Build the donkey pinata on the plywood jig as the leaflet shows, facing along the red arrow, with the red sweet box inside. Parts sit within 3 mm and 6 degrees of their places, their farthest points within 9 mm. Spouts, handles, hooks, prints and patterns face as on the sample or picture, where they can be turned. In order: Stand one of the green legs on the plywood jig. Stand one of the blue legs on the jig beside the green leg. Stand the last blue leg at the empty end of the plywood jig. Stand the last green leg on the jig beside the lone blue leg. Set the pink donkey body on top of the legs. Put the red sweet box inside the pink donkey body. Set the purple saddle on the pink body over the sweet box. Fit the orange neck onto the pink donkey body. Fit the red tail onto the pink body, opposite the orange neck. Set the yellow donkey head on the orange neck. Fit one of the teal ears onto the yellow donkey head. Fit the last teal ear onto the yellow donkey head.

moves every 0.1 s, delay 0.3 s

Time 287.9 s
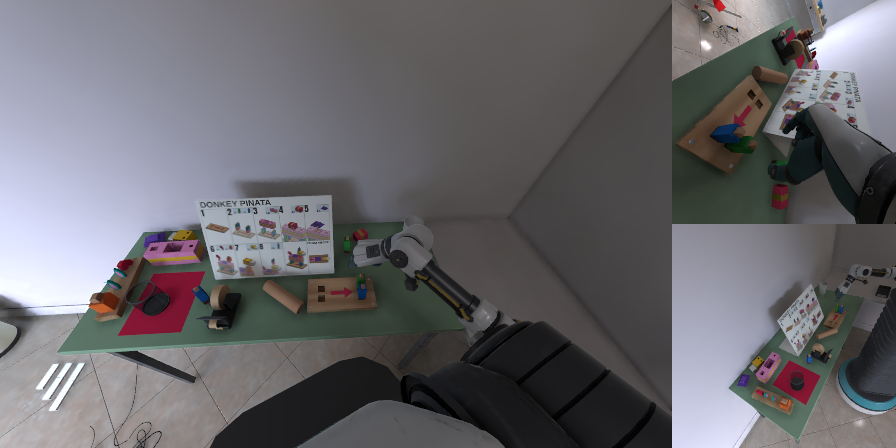C546 R521655352496592540400499492036t515512624i515582626m506543574r490540566l478539559e589617270 E475546

hold
B501501503
B504505512
B508512524
B513518537
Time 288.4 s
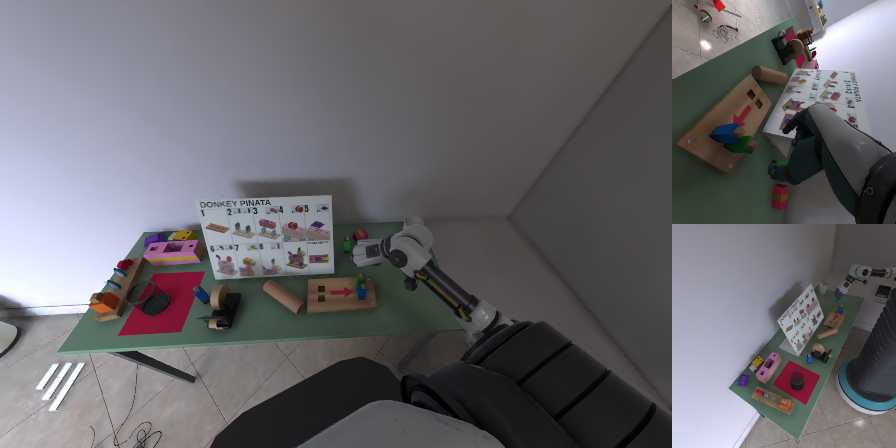C546 R521656352496591540400499492036t515512624i515582626m506543574r490540566l478539559e588618270 E475546

B517523548
B520528558
B522532565
B523535572
